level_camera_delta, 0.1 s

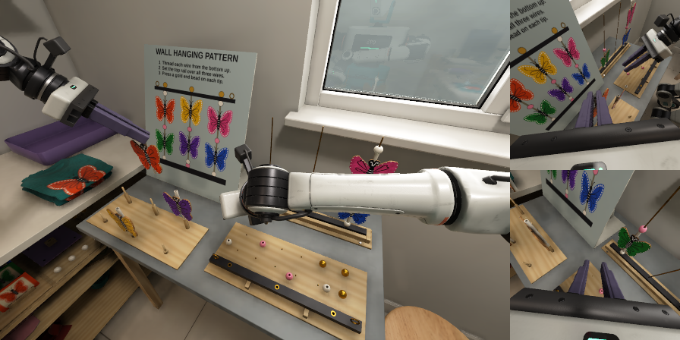R -26 406 374, -18 78 60, 96 0 28, 28. L -277 244 461, 66 71 24, 33 0 -94, 8. Base. Camera 1253, 0 60 80, 100 0 0

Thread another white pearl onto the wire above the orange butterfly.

R475533473499495500500 L538466506500499500492 B500500500
